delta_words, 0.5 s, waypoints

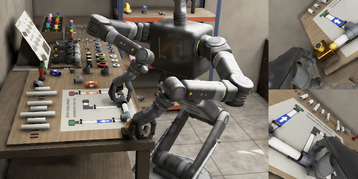R -43 674 1507, 0 100 -2, -99 0 -15, 38, tips 15 18 124, 24 69 125, 6 73 126, -10 43 57, -22 42 51. L 47 685 1196, 0 100 0, 99 0 15, 44, tips 15 -17 124, 24 -76 125, 7 -76 125, -10 -40 66, -21 -39 60. Base. Camera 1571, 1 38 92, 100 -2 0

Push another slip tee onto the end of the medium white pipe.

R down 5 near 3 tipnear 2 close 16t500518497i500497499m500487496r500499499l500500500 L right 0t500499500i500500500r500500500l501501500 B500500500
